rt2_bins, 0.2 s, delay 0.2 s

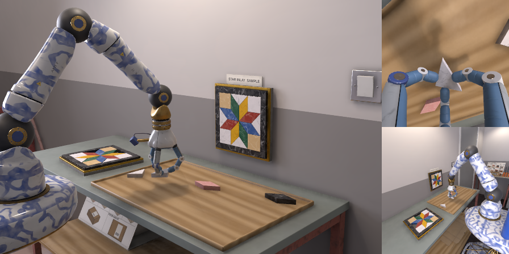R 484 -107 54, 1 0 -100, 88 48 1, 27, tips 0 -23 132, 19 10 133, -18 10 132. Base. Camera -325 -1110 491, 67 71 -22, 73 -69 -2

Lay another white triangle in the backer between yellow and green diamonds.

0 134 152 132 129 129 103 232 128 128 128 128 128 128 128 128 128 128 128 128
